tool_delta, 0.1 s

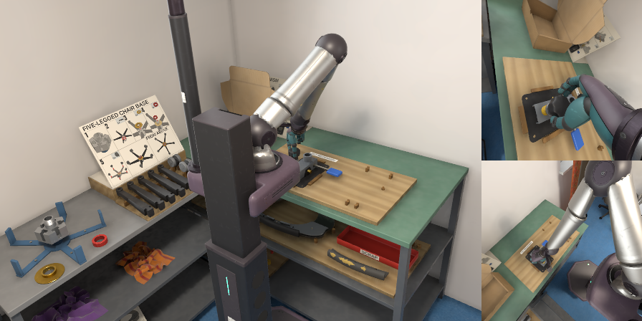R 139 916 1668, 0 100 -1, -8 1 100, 54, tips 15 12 124, 24 81 125, 6 81 125, -10 41 66, -21 39 60. Base. Camera 1853, -5 49 87, 100 9 0

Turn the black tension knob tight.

R496498500499500430499t500499500i500500500m500500500r500500500l499500500 B500500500
